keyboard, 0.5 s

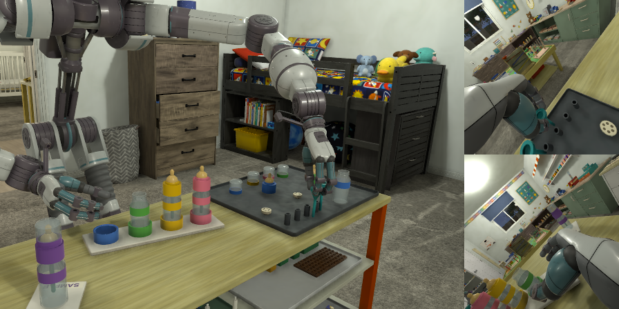R -319 411 983, 97 25 8, 8 1 -100, 73, tips 21 11 153, 30 104 154, 6 104 155. L 256 404 1135, 0 100 0, -33 0 94, 24, tips 22 -36 153, 30 -79 154, 5 -82 154. Base. Camera 509, 1 27 96, 100 -4 0

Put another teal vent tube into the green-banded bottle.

L> a29 r76 s11 e1 x15 index -1 2 0 middle 0 3 0
